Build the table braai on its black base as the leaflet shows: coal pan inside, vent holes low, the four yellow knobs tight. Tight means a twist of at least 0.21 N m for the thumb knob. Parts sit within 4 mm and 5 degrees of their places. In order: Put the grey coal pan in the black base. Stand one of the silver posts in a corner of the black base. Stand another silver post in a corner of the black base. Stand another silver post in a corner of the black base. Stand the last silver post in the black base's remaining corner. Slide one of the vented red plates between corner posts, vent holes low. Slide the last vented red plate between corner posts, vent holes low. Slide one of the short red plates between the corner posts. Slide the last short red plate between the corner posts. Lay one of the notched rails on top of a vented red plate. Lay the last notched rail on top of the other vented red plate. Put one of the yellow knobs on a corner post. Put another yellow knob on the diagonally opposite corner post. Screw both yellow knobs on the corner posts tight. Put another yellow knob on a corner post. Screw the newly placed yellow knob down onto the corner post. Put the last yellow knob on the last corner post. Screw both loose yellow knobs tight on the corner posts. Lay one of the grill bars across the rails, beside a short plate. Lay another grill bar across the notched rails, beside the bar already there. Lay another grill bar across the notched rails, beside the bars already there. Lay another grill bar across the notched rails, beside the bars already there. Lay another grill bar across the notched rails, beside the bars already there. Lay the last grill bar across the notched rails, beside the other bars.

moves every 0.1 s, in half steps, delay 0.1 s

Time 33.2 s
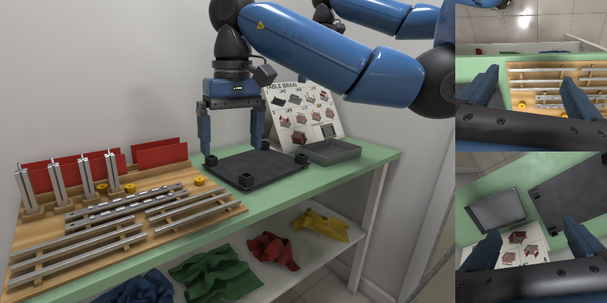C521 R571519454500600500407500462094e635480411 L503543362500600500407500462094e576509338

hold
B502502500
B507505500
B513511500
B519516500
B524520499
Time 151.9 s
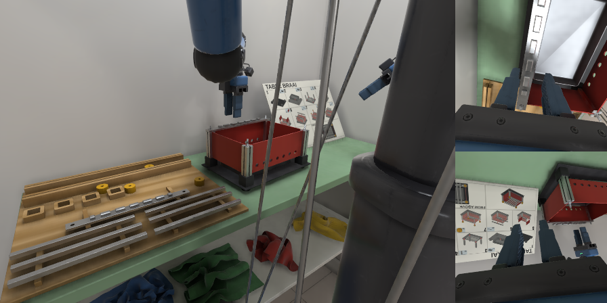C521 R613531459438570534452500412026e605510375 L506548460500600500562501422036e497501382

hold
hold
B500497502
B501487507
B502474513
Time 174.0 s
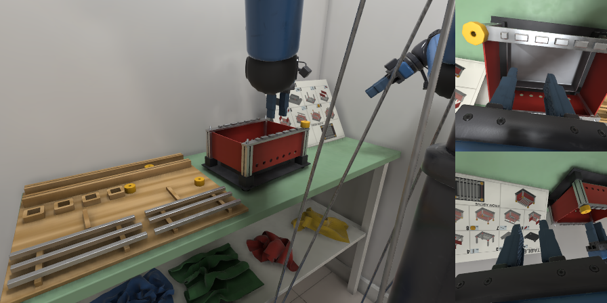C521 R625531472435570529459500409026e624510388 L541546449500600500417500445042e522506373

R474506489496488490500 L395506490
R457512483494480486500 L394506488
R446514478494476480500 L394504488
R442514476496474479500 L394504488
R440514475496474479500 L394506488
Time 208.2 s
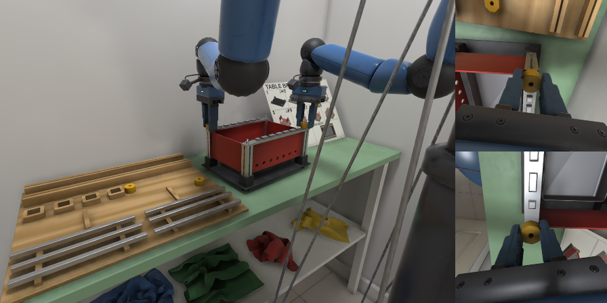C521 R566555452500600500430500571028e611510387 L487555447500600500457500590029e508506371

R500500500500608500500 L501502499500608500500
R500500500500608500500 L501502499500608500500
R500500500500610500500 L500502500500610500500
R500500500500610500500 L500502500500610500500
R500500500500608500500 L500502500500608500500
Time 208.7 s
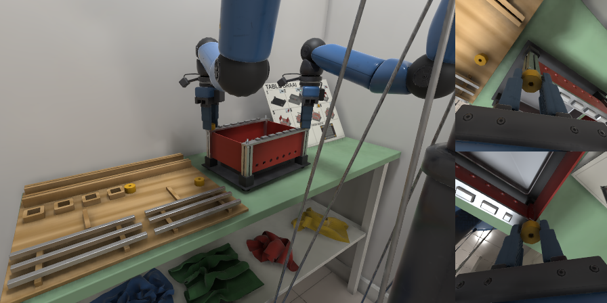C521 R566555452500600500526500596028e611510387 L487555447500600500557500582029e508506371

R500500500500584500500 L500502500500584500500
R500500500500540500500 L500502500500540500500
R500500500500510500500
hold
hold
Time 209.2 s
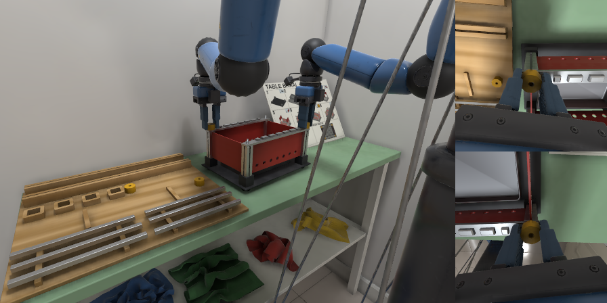C521 R566555452500600500569500573028e611510387 L487555447500600500589500546029e508506371

R500500500500500500510 L500500500500500500510
R500500500500500500509 L500500500500500500508
hold
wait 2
L501500499
R500500500500474500500 L501500499500474500500
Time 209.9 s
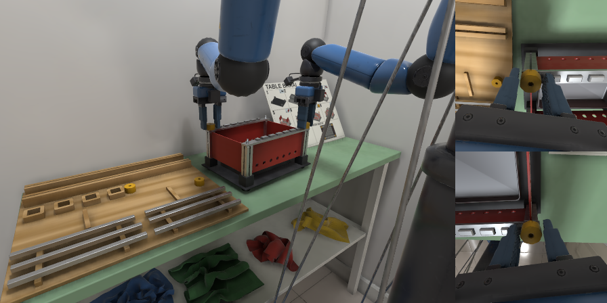C521 R566555452500600500569500573037e611510387 L487555447500600500589500546037e508506371

R501500499500430500500 L500500500500430500500
R500498500500402500500 L500500500500402500500
R500498500500392500500 L500500500500392500500
R500500500500390500500 L500500500500390500500
R500500500500392500500 L500498500500390500500
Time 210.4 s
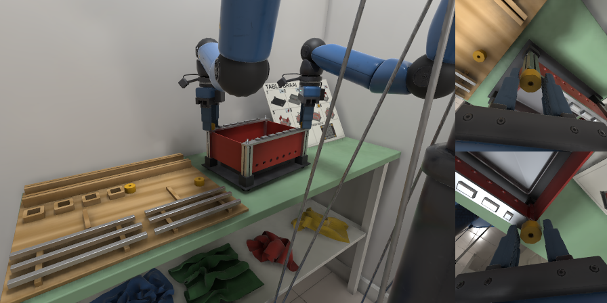C521 R566555452500600500499500600037e611510387 L487555447500600500532500595037e508506371

R500500500500392500500 L500498500500392500500
R500500500500392500500 L500500500500392500500
R501500499499390501500 L500500500500390500500
R501500499499390501500 L500500500500390500500
R500500500500392500500 L500500500500392500500
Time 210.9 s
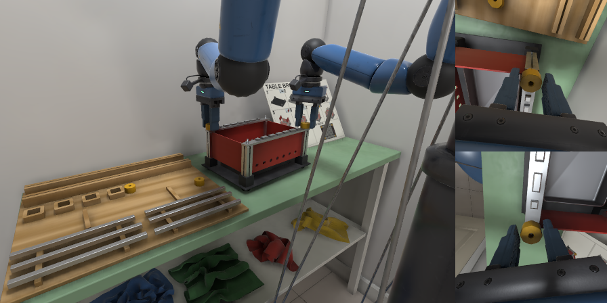C521 R566555452500600499413500549037e611510387 L487555447500600500434500575037e508506371

R500498500500392500500 L501500499500392500500
R500498500500390500500 L501498499499392499500
R500500500500392500500 L499498499499392499500
R500500500500392500500 L499500499500392500500
R500500500500392500500 L500500500500390500500
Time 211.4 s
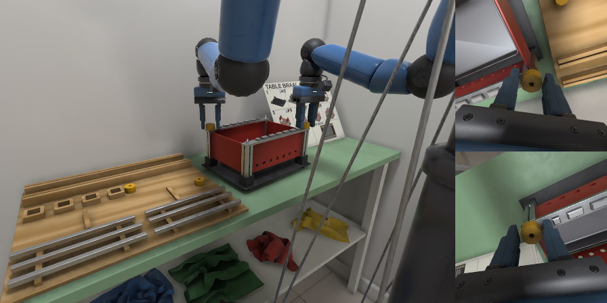C521 R566555452500600499413500450037e611510387 L487555447500600500402500481037e508506371

R500498500501390501500 L500500500500390500500
R500500500501390501500 L500498500500392500500
R500500500500392500500 L500498500500392500500
R501500499500392500500 L500500500500392500500
R500498500500390500500 L500500500500390500500
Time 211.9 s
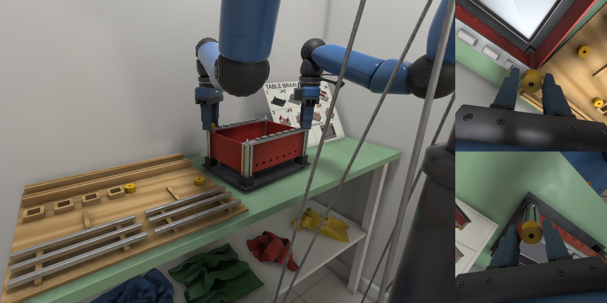C521 R566555452500600500500500400037e611510387 L487555447500600500467500406037e508506371

R500500500501390499500 L500500500500390500500
R500500500501392499500 L500500500500392500500
R499500499500392500500 L500500500500392500500
R499498499500390500500 L501498499500390500500
R500500500500390500500 L501498499500390500500
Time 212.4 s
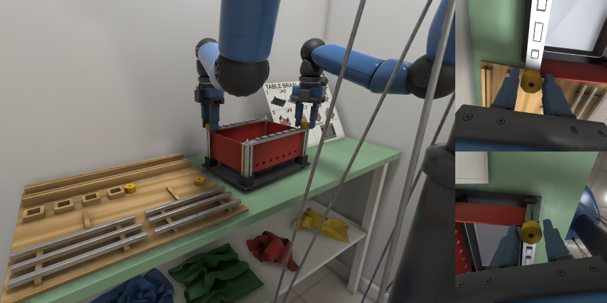C521 R566555452500600500587500450037e611510387 L487555447500600500565500424037e508506371

R501500499500392500500 L500500500500392500500
R500500500500392500500 L500500500500392500500
R500500500500416500500 L500500500500416500500
R500498500500460500500 L500500500500460500500
hold
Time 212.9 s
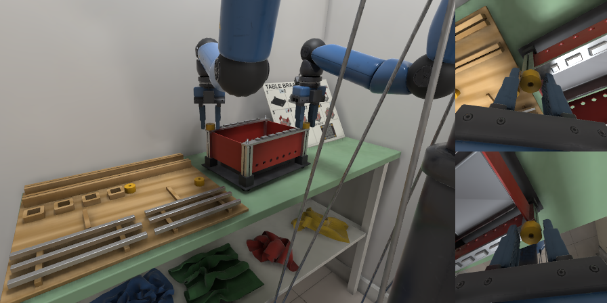C521 R566555452500600500593500536037e611510387 L487555447500600500600500503037e508506371

hold
R500500500500502500463 L500498500500500500463
hold
hold
hold
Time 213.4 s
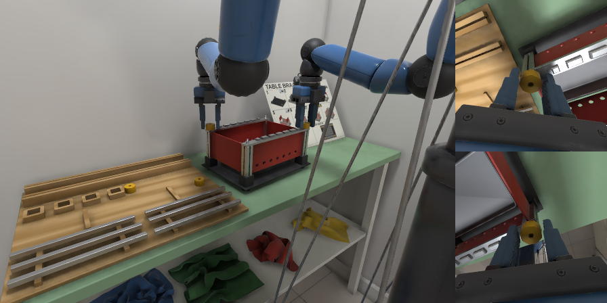C521 R566555452500600500593500537034e611510387 L487555447500600500600500505037e508506371

hold
hold
L501500499
hold
R500500500500522500500 L501500499500524500500
R500500500500564500500 L500500500500566500500
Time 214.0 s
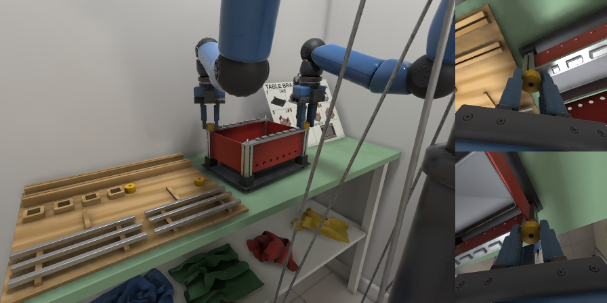C521 R566555452500600500594500535029e611510387 L487555447500600500600500503028e508506371

R501500499500594500500 L500500500500594500500
R501500499500602500500 L500500500500602500500
R500500500500602500500 L500500500500602500500
R500500500500604500500 L500500500500604500500
R500500500500604500500 L500500500501604501500
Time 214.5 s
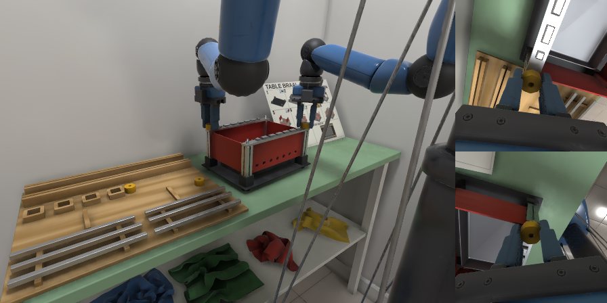C521 R566555452500600500586500449029e611510387 L487555447500600499564500423028e508506371

R500500500500602500500 L500500500501602501500
R500500500500602500500 L500500500501602499500
R500500500500604500500 L499500501501602499500
R500500500500604500500 L500500500501604499500
R500500500500602500500 L500500500501604499500
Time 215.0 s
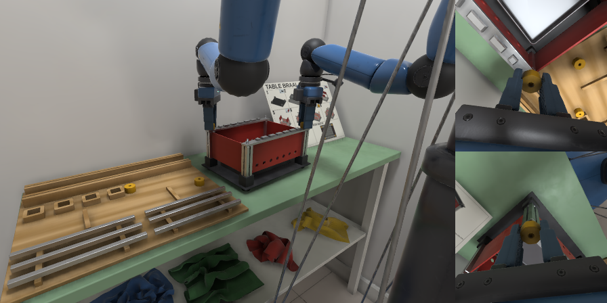C521 R566555452500600500504500400029e611510387 L487555447500600499472499404028e508506371

R500500500500602500500 L501500501501602499500
R500500500500602500500 L501500501501602499500
R500500500500604500500 L501500501501604499500
R500500500500604500500 L501500501501602499500
R500500500500602500500 L501500501501602499500
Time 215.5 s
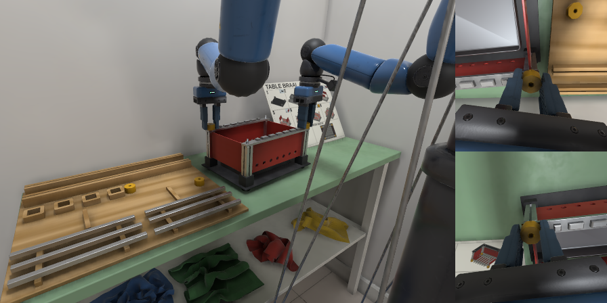C521 R566555452500600500419500441029e611510387 L487555447500600500404499471028e508506371

R500500500500602500500 L501502501501604499500
R500500500500602500500 L501502501501604499500
R500500500500602500500 L501502501500604500500
R500500500500604500500 L501502501500606500500
R500500500500604500500 L501500499500606500500
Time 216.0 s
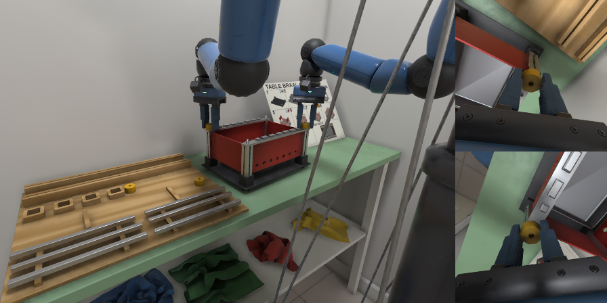C521 R566555452500600500406500534029e611510387 L487555447500600500422500562029e508506371

R500500500500602500500 L499500499500606500500
R500500500500602500500 L500500500500606500500
R500500500500580500500 L500500500500582500500
R500500500500538500500 L500500500500540500500
hold
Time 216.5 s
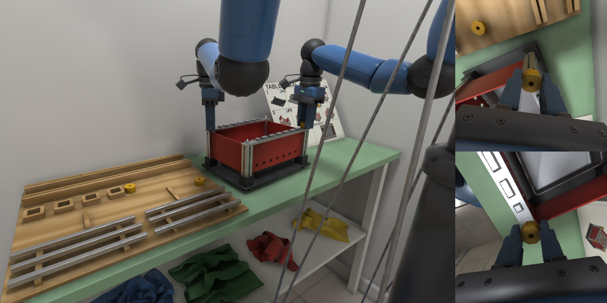C521 R566555452500600500464500593029e611510387 L487556447500600500494500600029e508506371

L500500500500504500500
hold
R500500500500500500510
R500500500500500500508
hold
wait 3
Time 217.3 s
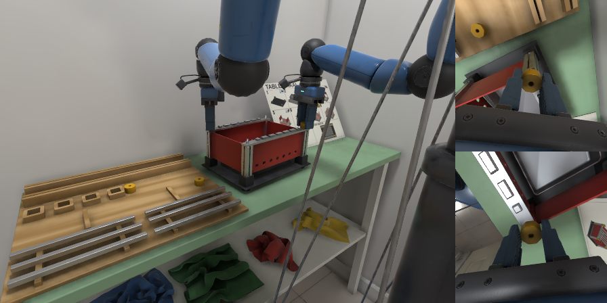C521 R566555452500600500465500594037e611510387 L487556447500600500496500600029e508506371

R501500499500476500500
R501500499500432500500
R500500500500402500500
R500500500500392500500
R500500500500390500500
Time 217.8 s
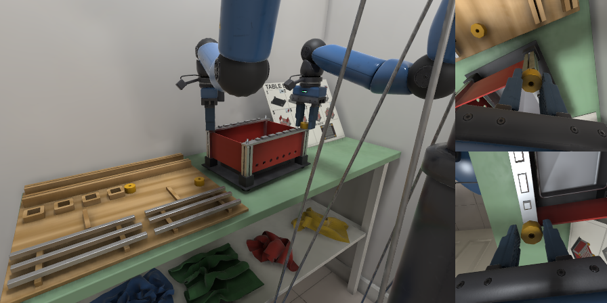C521 R566555452500600500428500569037e611510387 L487556447500600500496500600029e508506371

R500498500500392500500
R500498500500418500500
R500500500500460500500
hold
hold
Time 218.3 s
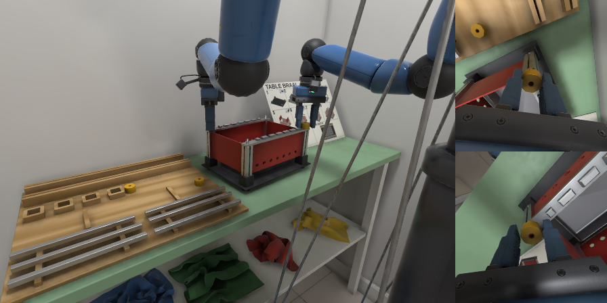C521 R566555452500600500400500496037e611510387 L487556447500600500497500600029e508506371

R500500500499500499463
hold
hold
hold
hold
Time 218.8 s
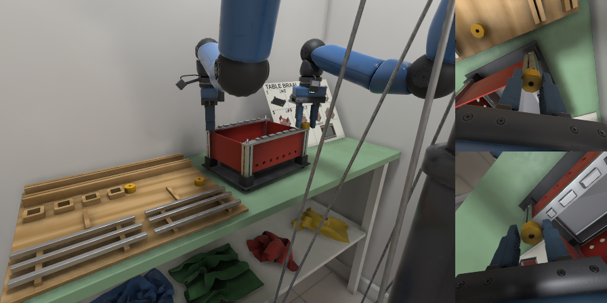C521 R566556452500600499400500496031e611510387 L487556447500600500497500600029e508506371

hold
R500498500501524501500
R500498500500566500500
R500498500500592500500
R500498500500600500500
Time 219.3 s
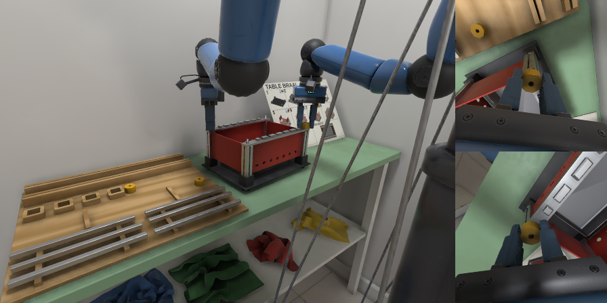C521 R566555452500600499402500519028e611510387 L487556447500600500497500600029e508506371

R500498500500604500500
R501500501501606499500
R500500500501582499500
R500500500500540500500
hold
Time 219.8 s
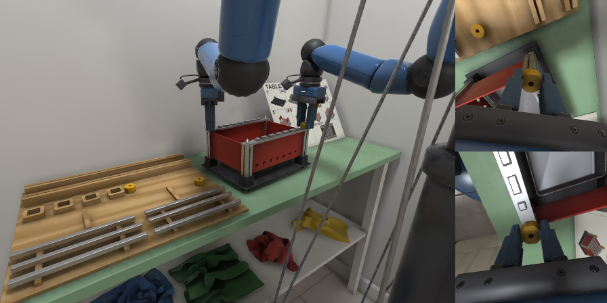C521 R566555452500600500452500588029e611510387 L487556447500600500497500600029e508506371

R500500500500504500500
hold
hold
R500500500500502500510 L500500500500502500510
R500500500500502500509 L500500500500502500509
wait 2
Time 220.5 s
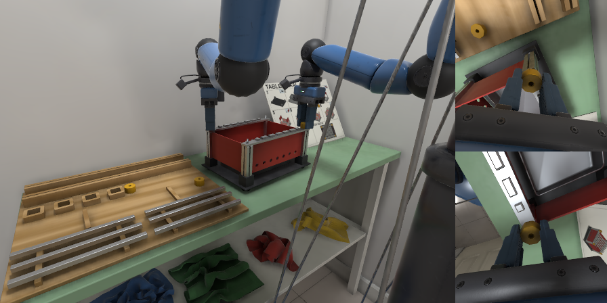C521 R566555452500600500457500590029e611510387 L487556447500600500497500600029e508506371

hold
hold
R501484499 L500486500
R503460500 L499462499
R506452503500496500500 L493454493500498500504
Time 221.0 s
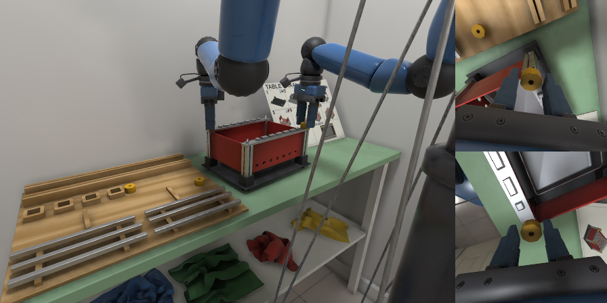C521 R566554452500600500457500590038e611510387 L487555447500600500498500600038e508506371

R511464506500490500500 L481466485500494500500
R517482508500486500500 L464488471500488500500
R524494513500480500500 L447508457500484500500
R531500517499474499500 L433526448500480500500
R537502520499470499500 L429540444499480501500
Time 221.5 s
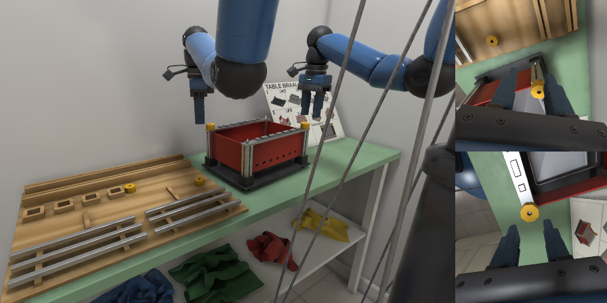C521 R571547455500600500445500584038e611510389 L478549440500600500487500599042e506507368

R541502521500466500500 L429546441499480501500
R543502522500466500500 L430550443500478500500
R543502522501468499500 L429550444500478500500
R543502522501466499500 L429550444499478501500
R543502522500466500500 L429550444500478503500
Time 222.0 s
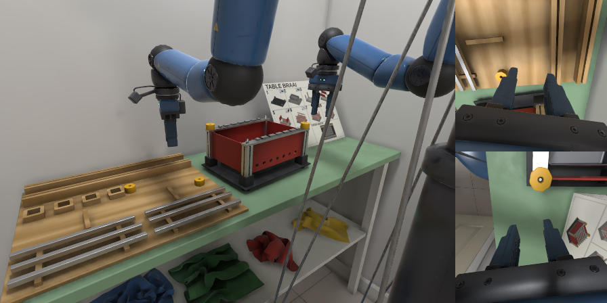C521 R581547460500600500424500565038e612510390 L460561425501600500469500595042e504509360

R540502522500466500500 L430550443500480503500
R541502521501466499500 L430550443499480501500
R541502521501468499500 L430550445500480500500
R541502521500468500500 L437544452501482501500
R541502524500466500500 L450534462500486503500
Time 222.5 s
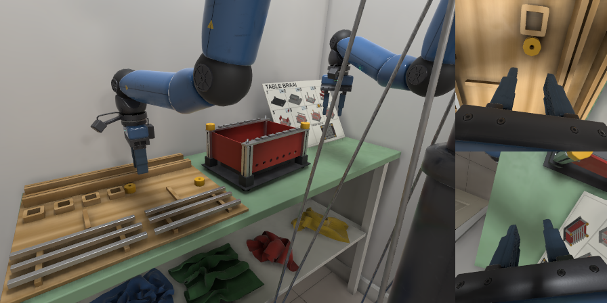C521 R594548467500600500406500534038e614509392 L439577408501600500449500586042e500508357

R538502521501470499500 L469520475499490501500
R530502515501478499500 L487506490
R520502508500486500500
R509500503500492500500 L500500500
hold
